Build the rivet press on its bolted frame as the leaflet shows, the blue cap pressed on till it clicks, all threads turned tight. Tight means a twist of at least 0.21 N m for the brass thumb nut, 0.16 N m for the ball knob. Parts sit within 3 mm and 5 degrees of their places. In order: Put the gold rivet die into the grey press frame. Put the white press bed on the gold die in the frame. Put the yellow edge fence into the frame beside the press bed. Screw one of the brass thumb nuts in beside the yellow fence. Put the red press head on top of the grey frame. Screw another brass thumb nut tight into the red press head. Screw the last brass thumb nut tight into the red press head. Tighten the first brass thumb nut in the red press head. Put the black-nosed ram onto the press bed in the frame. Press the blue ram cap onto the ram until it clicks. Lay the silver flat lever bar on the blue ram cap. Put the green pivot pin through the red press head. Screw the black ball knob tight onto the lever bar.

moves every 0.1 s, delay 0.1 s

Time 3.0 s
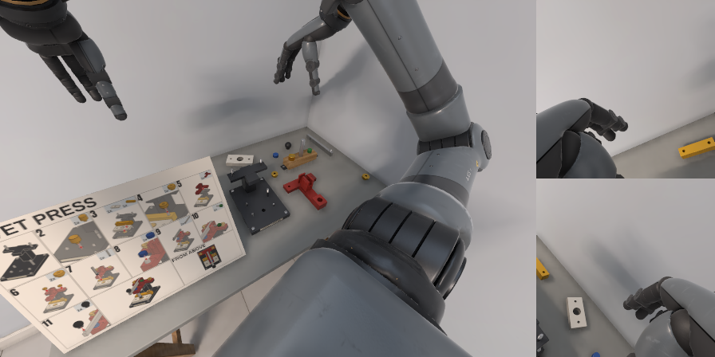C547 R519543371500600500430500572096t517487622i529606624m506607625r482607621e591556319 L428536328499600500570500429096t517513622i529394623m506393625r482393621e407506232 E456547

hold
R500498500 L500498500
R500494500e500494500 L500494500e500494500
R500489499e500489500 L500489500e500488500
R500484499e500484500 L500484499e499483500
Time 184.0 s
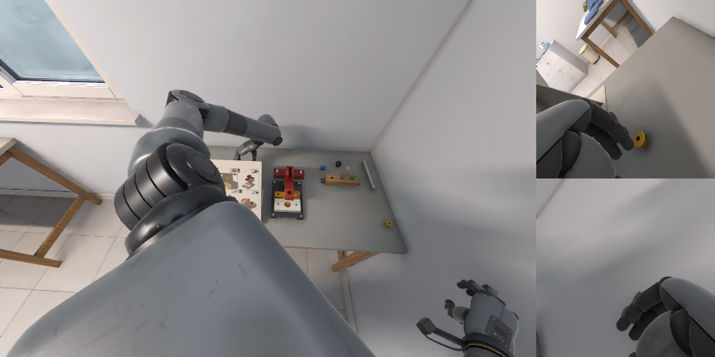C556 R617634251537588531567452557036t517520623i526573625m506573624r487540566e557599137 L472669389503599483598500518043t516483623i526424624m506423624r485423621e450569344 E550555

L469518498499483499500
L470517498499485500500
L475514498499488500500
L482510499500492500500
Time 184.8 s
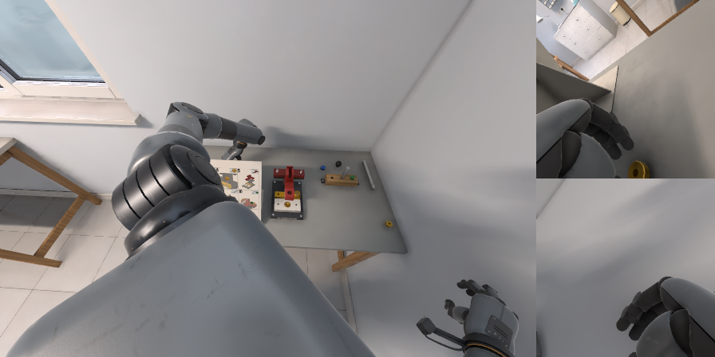C556 R617634251537588531567452557036t517520623i526573625m506573624r487540566e557599137 L455679388509598483589500546043t516483623i526424624m506423624r485423621e448575342 E550555

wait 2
Li500498500
Lt500507501i501491502m500495501r501506498
Lt500518501i502480502m500485502r502522488
Lt501525499i502477500m500476501r502533468
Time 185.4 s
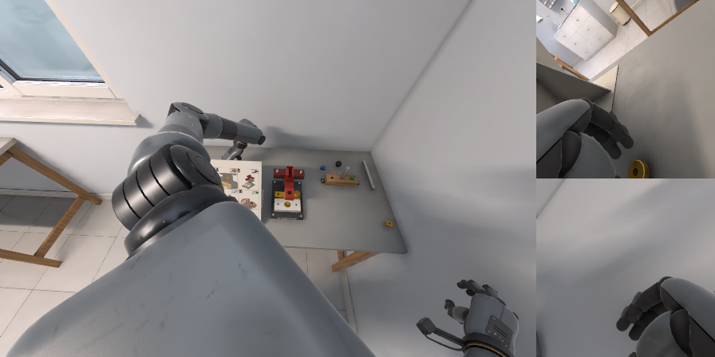C556 R617634251537588531567452557036t517520623i526573625m506573624r487540566e557599137 L456679388509598483589500546050t516486624i527419626m506421625r485426620e448575342 E550555

Lt501523497i502480497m500475499r502530454
Lr500514461
Li501494498r500504477
hold
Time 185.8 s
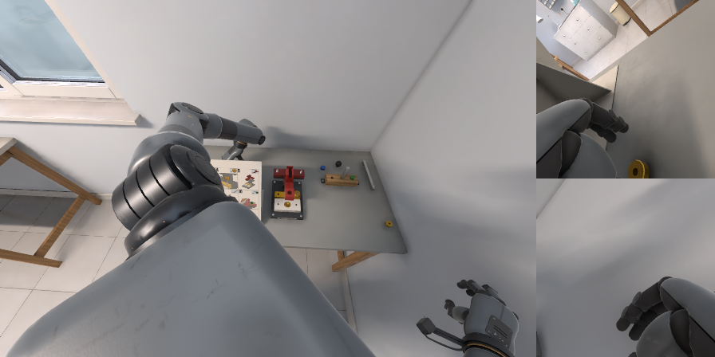C556 R617634251537588531567452557036t517520623i526573625m506573624r487540566e557599137 L456679388509598483589500546096t517511622i529395624m506395625r487459573e448575342 E550555

Lt500501500r500501496
Lr500500498
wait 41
L500500499t500498501i500502501m500501500
L499504496t500487502i499510501m500506500
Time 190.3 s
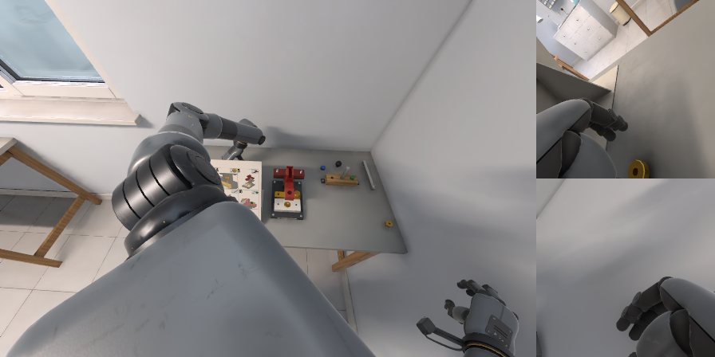C556 R617634251537588531567452557036t517520623i526573625m506573624r487540566e557599137 L456679388509598483589500546096t517513622i529394623m506393625r487460567e448575342 E550555

L499507494499500501500t500482502i498516501m500512500
L499510494498501501500i499511500m500512500
L500512496t500490500i499510500m500512500
L499511498t500490500i499511500m500512500
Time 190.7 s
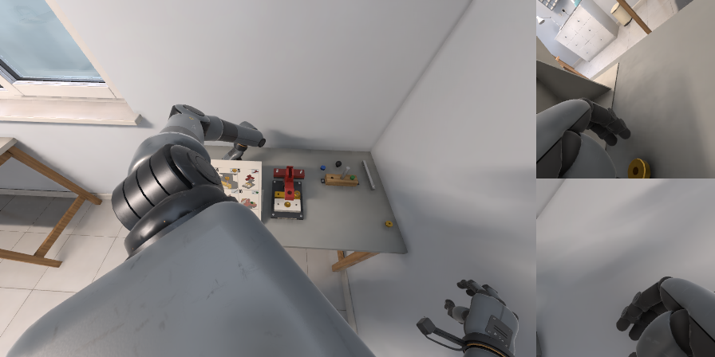C556 R618634251537588531567452556036t517520623i526573625m506573624r487540566e557599138 L455682386508598481589501545074t517497624i528408625m506404625r487460567e449577341 E550555

L500508500t500486500i499512500m500512500
L500505500t500487500i499511500m500512500
L500504500m500512500
Lt500498500i500505500m500505500
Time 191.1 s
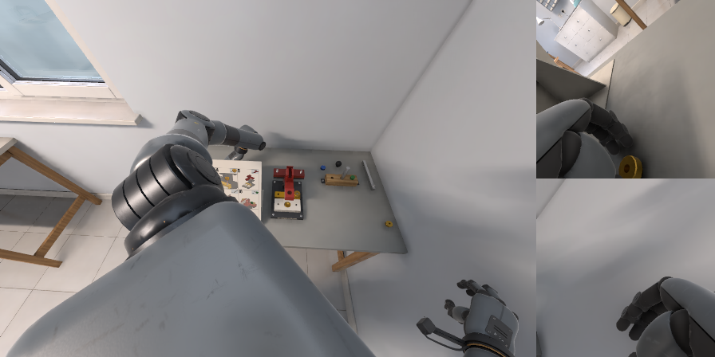C556 R617634251537588531567452557036t517520623i526573625m506573624r487540566e557599137 L455685385508598481589501545048t517483624i527420625m506418625r487460567e451580341 E550555

Lt500498500i500505500m500505500
Li500505500m500503500
Lt500493500i499510500m500509500
Lt500489500i499512500m500512500
